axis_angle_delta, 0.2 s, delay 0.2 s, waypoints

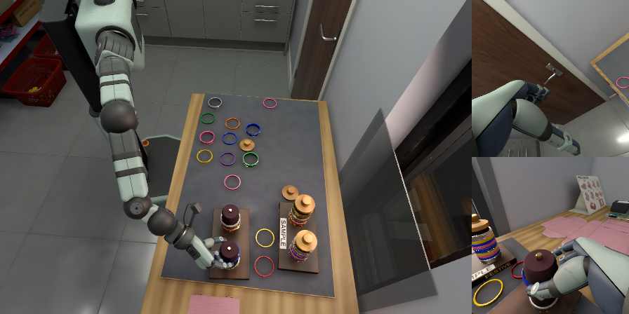R 329 -816 112, 76 9 -64, 12 -99 1, 37, tips 15 5 106, 13 72 106, 5 38 53, -8 36 47. L 499 9 432, 0 0 -100, -100 0 0, 81, tips 13 10 103, 18 -89 104, 3 -89 105, -11 -90 102. Base. Camera 312 -1023 893, 11 55 -83, 98 -18 1

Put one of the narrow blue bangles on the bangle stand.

right position: 0.0 -0.2 -5.6; rotation: -0.80 -0.46 -0.38 0.1; gripper: 2.2; thumb: 0.0 0.6 0.0; index: 0.1 -0.5 0.0; middle: 0.0 0.0 0.0; ring: 0.0 -0.1 0.1
left position: 0.0 0.0 0.0
base: 0.0 0.0 0.0
